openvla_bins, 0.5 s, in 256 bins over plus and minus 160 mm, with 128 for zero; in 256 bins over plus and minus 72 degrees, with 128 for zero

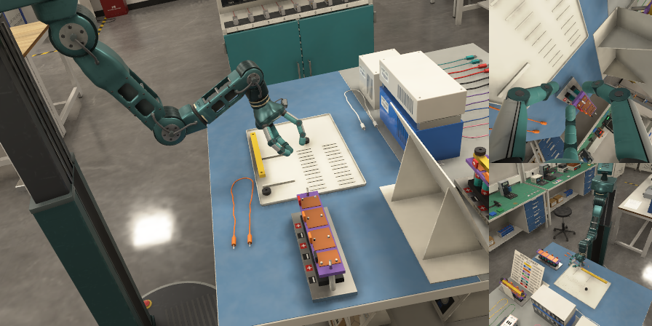R 138 -46 1318, 59 81 -1, 17 -15 -97, 44, tips 0 -30 153, 26 15 153, -27 15 152. Base. Camera 880, -18 -80 -57

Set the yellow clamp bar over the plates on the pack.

90 100 175 163 155 151 77 128 128 128 128 128 128 128 128 128 128 128 128
